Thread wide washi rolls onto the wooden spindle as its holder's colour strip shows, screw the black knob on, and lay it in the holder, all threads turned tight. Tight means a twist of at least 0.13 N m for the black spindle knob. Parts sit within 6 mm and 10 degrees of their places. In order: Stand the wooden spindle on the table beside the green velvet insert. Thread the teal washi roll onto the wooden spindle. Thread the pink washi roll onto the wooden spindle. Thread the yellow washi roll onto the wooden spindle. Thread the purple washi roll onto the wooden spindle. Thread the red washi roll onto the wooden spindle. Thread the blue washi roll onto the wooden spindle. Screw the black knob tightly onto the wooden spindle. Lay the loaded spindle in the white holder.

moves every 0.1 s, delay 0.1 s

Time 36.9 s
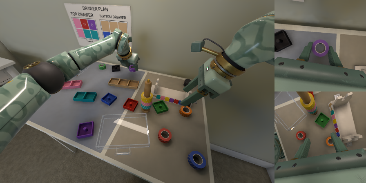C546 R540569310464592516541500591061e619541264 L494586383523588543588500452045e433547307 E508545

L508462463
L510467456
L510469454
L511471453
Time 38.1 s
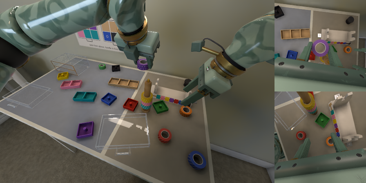C546 R540569310464592516541500591061e619541264 L507552327523587543588500452045e425525304 E508545

L508500468
L505501483
hold
hold
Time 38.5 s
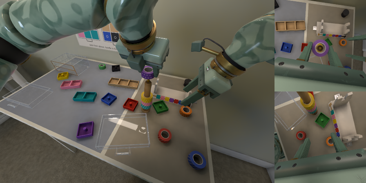C546 R540569310464592516541500591061e619541264 L509552318523588543588500452045e427524304 E508545

hold
L500505498
L501510498
L501512498
L501512499
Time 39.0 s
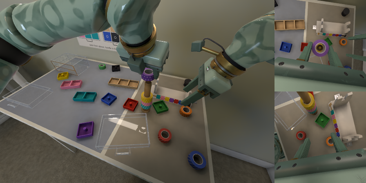C546 R540569310464592516541500591061e619541264 L509555318523588542588500452045e427525304 E508545

L500513499
L500516499e500513502
L500523499e499519503
L500530499
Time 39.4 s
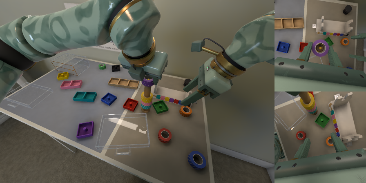C546 R540569310464592516541500591061e619541264 L509562318523588542588500452045e427532305 E508545

L500529500
L500522500
L499514499
L499507499500500500516
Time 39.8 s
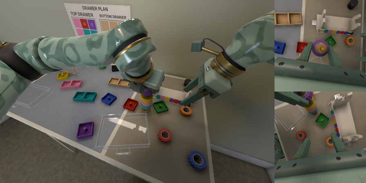C546 R540569310464592516541500591061e619541264 L509573318523588542588500452045e426538306 E508545

L500503499
hold
hold
L499498499
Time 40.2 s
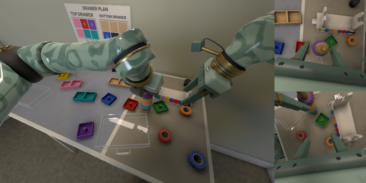C546 R540569310464592516541500591061e619541264 L509574318523588542588500452061e426538306 E508545

L496491493
L491483485500501500500
L485476478500504500500
L479475476500508501500
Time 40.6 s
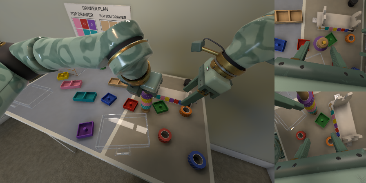C546 R540569310464592516541500591061e619541264 L506568313524588542587500450061e424534305 E508545

L477484482500513501500
R499500498 L478495490499517501500
R494505492 L480503496499519502500
R489511483 L481505499499520502500
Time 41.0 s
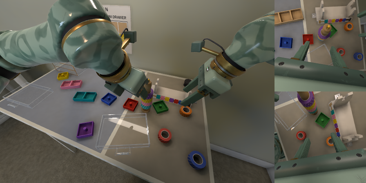C546 R539570309464592516541500591061e619542264 L497565308531588535574501432061e411535302 E508545

R482518472 L481505499499519501500
R476523464 L480505499499519501500
R473525460 L480505498499519502500
R474525460 L481506498499518502500
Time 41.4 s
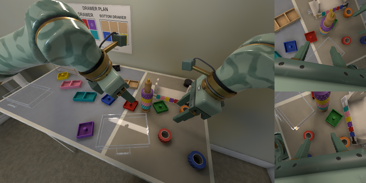C546 R530579296464592516541500591061e617547265 L489567307538589524552501414061e399540296 E508545

R479520467 L485504499500515501500
R485514476 L489503499500511500500
R492507487 L494501499499506500500
hold
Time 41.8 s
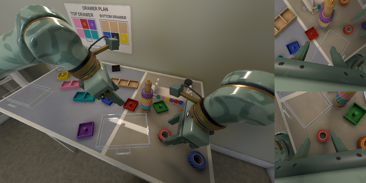C546 R524586285464592517541500591061e614551268 L484569307541590517537500407061e393542292 E508545

hold
hold
hold
R500510505
R500520509
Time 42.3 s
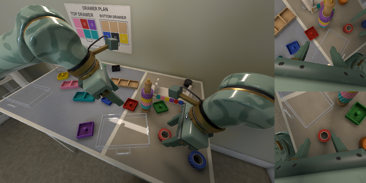C546 R524586286464592516541500591061e614552268 L484569307541590516537500407061e393542292 E508545

R500525508
R500524503
R500517500
R500510499
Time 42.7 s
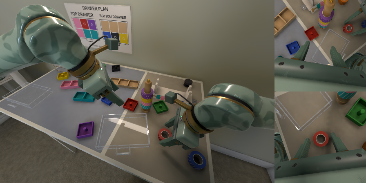C546 R524595288464592516541500591061e614556267 L484569307541590516537500407061e393542292 E508545

R500504500
hold
hold
R500499499500500500481
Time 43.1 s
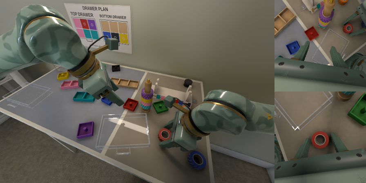C546 R524598289464592516541500591061e614558266 L484569307541590516537500407061e393542292 E508545

hold
hold
hold
R500498500
R500489500
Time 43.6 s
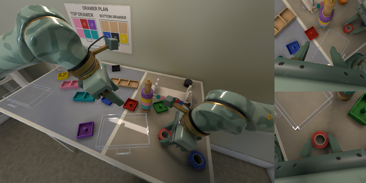C546 R524598288464592516541500591044e614558266 L484569307541590516537500407061e393542292 E508545

R500479500
R498465503
R497455507500501500500
R494451512500502500500
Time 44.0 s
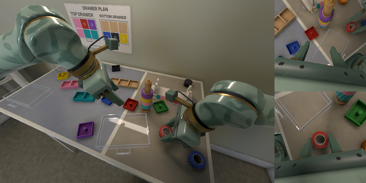C546 R523587289464592516542500591044e613550269 L484569307541590516537500407061e393542292 E508545

R491452517500503500500
R489453522500504500500
R489455525500505500500
R487458527500506500500
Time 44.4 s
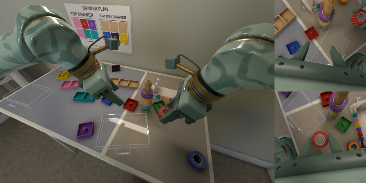C546 R520570295465592517545500589044e608541274 L484569307541590516537500407061e393542292 E508545

R485463531501506500500
R482472537501506500500
R480482540501505500500
R483492535501504500500
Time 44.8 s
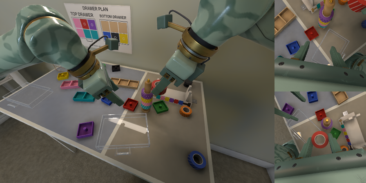C546 R513553310467592520553501585044e595529281 L484569307541590516537500407061e393542292 E508545

R487498525501503500500
R494501513
R498501505
hold
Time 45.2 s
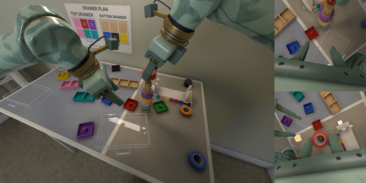C546 R508552319468592522556500583044e590528283 L484569307541590516537500407061e393542292 E508545

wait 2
R500499499
hold
R500498498
hold
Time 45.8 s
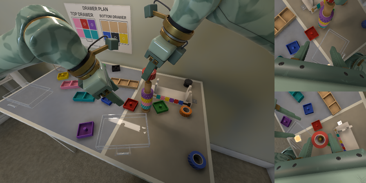C546 R508552319467592522556500583044e590528283 L484569307541590516537500407061e393542292 E508545

hold
hold
R500505499
R500511498
R500514498
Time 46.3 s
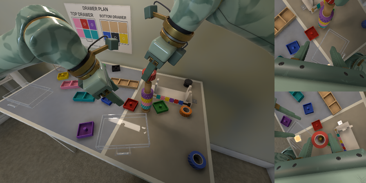C546 R508554319467592522556500583044e591529283 L484569307541590516537500407061e393542292 E508545

R499514498
R499516499
R500519499
R500521499
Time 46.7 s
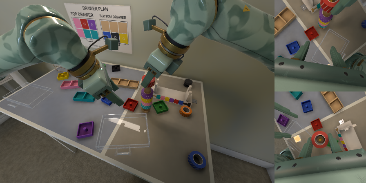C546 R508561319467592522556500583044e592534283 L484569307541590516537500407061e393542292 E508545

R500522499
R500516499
R500508499500500500517
R500502499
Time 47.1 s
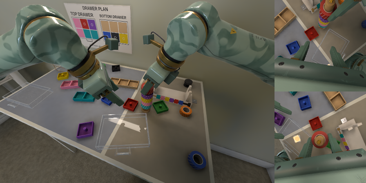C546 R508568319467592522556500583059e593538283 L484569307541590516537500407061e393542292 E508545

hold
hold
R501498499
R506492495
R513484491 L501500498
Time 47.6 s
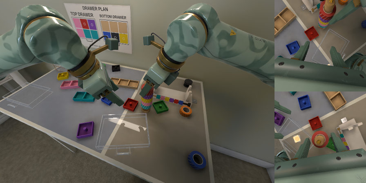C546 R508568318467592522556500583061e593538283 L484569307541590516537500407061e393542292 E508545

R523475488499500499500 L508502494501501501500
R532472490e522488486 L518505488500502501500
R538484505498500497500 L530508481500503500500
R539502524496500494500 L539510476500504500500
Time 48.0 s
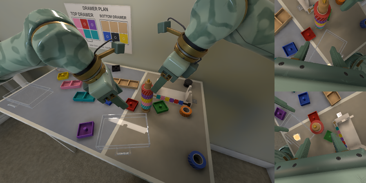C546 R521559316469593521556500583061e601533278 L491571303541590515534500406061e400542296 E508545

R539512534495500493500 L543512473500504500500
R538515535495500493500 L544512473500504500500
R539516534495501493500 L544511471500504500500
R538518534496501493497 L544511472500504500500
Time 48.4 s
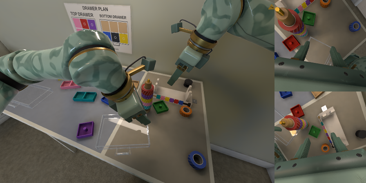C546 R537564330478597513556501583061e602531277 L509576292541590513529501404061e420543305 E508545

R538520534496500492500 L544512472500504500500
R538521534496500492500 L544512472500505500500
R537522533496500492500 L543511472500505499500
R536524533496500493500 L544511473499504499500
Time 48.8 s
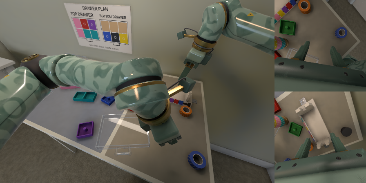C546 R552573345488599507556501583058e597531280 L527581280541591510523501403061e442544307 E508545

R536525532496500493500 L544512473499504500500
R534525531497500493500 L542512474500504500500e548509491
R528521526498500493500 L534509478500504499500
R520516519498500495500 L524506484
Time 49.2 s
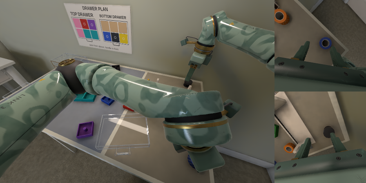C546 R566582357497600501557501582058e585533286 L544586270541591507517500401061e461547304 E508545

R510508510499500497500 L513503492500501499500
hold
hold
R500500500501500499500 L499499500
